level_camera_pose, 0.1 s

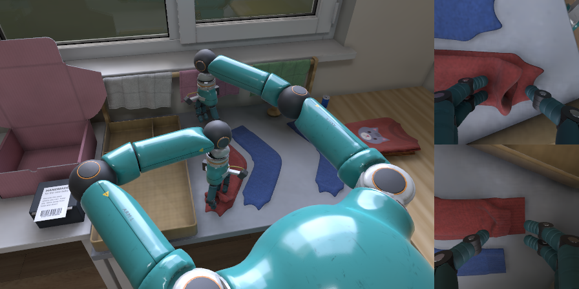R -34 644 867, 1 100 1, -55 0 83, 47, tips 0 -33 146, 12 32 147, -12 32 147. L -1 698 571, 0 100 0, -34 0 -94, 51, tips 0 35 146, 12 -33 147, -12 -34 147. Base. Camera 721, 0 65 76, 100 0 0
R491661467501600501445500583047t500500500i500500500m500500500 L500674393500600500466500406051t500500500i500500500m500500500 B500500500

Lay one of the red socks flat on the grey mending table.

R491661467501600501445500583048m500499500 L500675393500600500465500406051
